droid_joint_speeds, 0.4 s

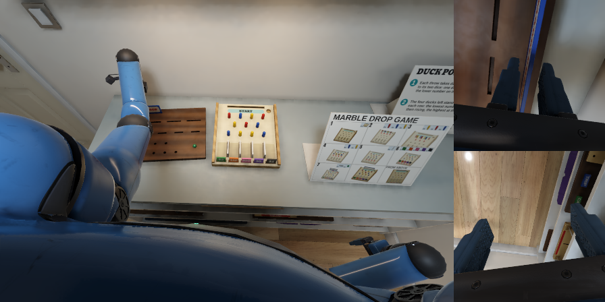R joints 55 -12 123 0 -112 0, 235 -438 2, 0 0 -100, 82 58 0, 94. L joints 34 49 52 -11 -96 -105, 583 608 105, -4 20 -98, 94 35 3, 26. Torso joints 641. Base. Camera 94 20 750, 48 15 -87, 30 -95 0

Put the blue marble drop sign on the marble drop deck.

[0.00, 0.00, 0.00, 0.00, 0.00, 0.00, 0.00, 0.03, 0.16, -0.37, -0.01, 0.12, 0.02, 0.73, 0.000, 0.000, 0.000, 0.000]
